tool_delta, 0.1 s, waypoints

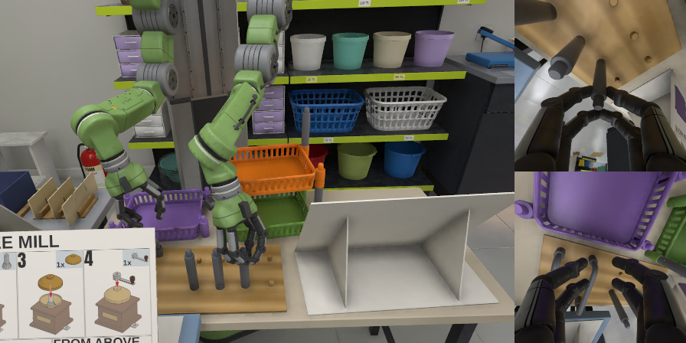R -289 502 665, 27 96 1, 89 -25 37, 34, tips 18 -25 146, 18 25 146, -18 25 147, -18 -25 147. L -32 513 525, 25 94 -24, 69 0 72, 12, tips 18 13 144, 18 -15 145, -18 -5 141, -18 5 141. Base. Camera 613, -1 50 87, 100 3 0

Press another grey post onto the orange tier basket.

R500501499501500500501t500500500i500501500m500501500r500500500 L496500479500500501488t500474486i500539476m500527482r500473482 B500499500
